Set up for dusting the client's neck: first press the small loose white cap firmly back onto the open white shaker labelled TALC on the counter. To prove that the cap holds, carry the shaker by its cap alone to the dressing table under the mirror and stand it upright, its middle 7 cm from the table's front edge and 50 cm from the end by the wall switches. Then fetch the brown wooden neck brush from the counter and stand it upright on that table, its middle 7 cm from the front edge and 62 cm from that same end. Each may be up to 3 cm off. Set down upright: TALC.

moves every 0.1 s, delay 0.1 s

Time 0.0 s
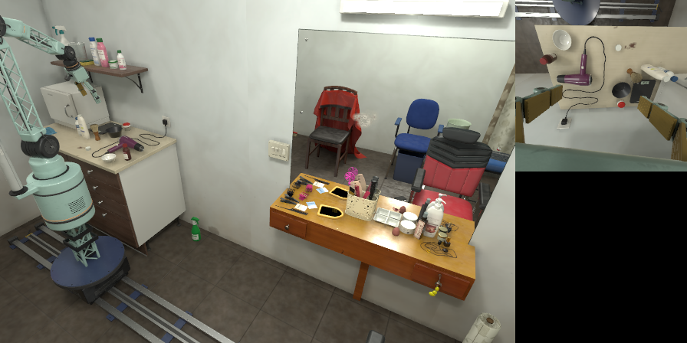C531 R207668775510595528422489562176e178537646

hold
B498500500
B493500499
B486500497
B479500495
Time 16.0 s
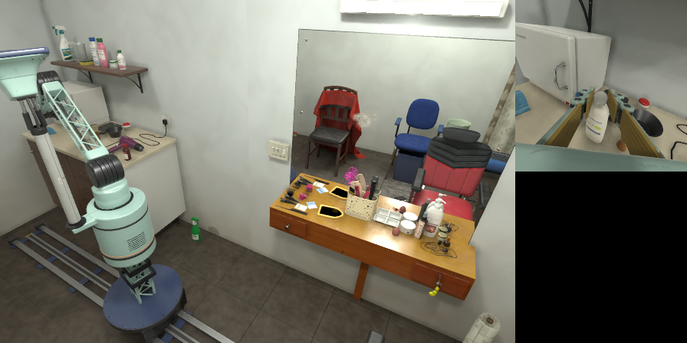C531 R142709823507536593600500492034e206614676

R501500507499500501500
R501500507498500501500
R501500506495500500500
R500501505492500500500
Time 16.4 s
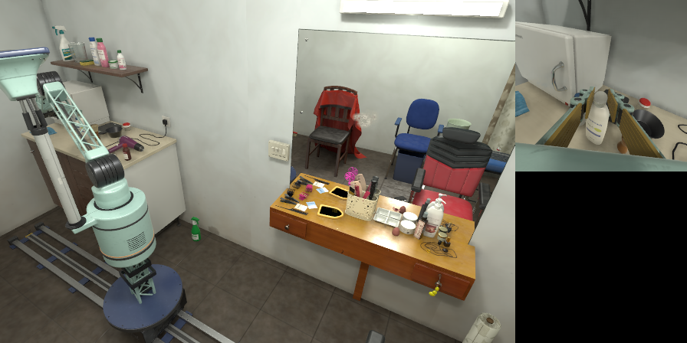C531 R142709826507538592600500492034e207615677

R501500504489500501500
R501500504487499502500
R500500504487499502500
R499500503488499501500
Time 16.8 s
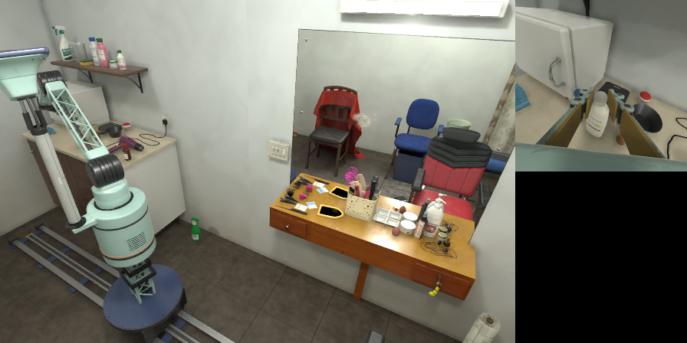C531 R143710828507552585600500492034e209614679

R500501503488499501500
R501501503489500501500
R500502501492500501500
R499503499495499501500
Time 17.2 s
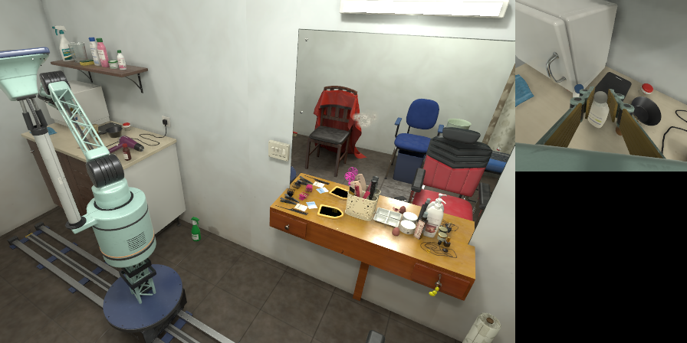C531 R143710829506566575600500492034e212615682

hold
R500501500499500501500
hold
hold
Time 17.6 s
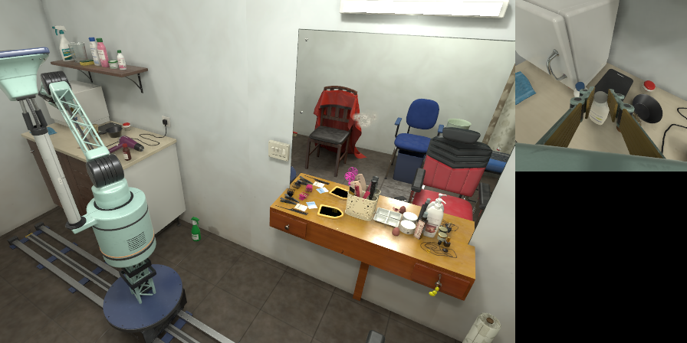C531 R142710829505568573600501492034e213616683

R500502500
R500505500
R500507500
R500509500
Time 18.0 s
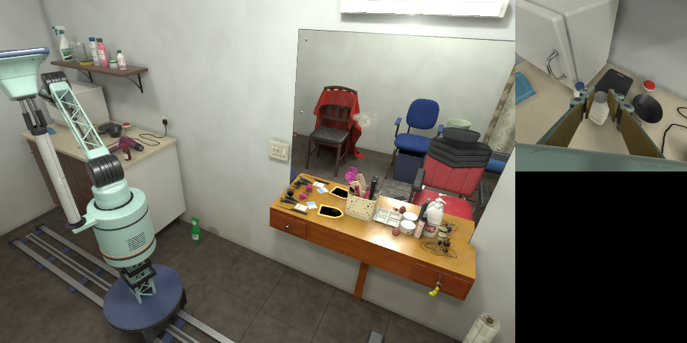C531 R142711829505568573600501492034e212616684

R500512500
R500513501
R500513501
hold
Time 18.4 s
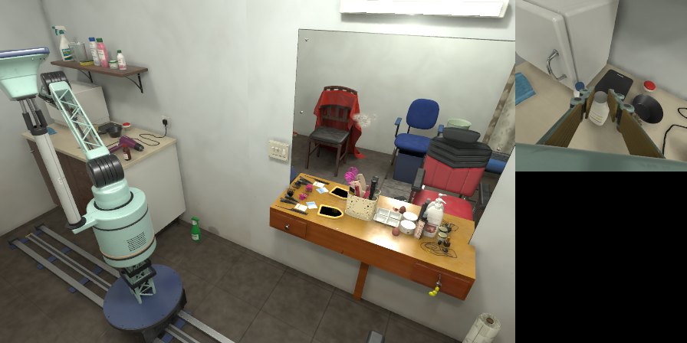C531 R142711829505567574600501492034e212616683

hold
R500506501
R500497501
R500483501
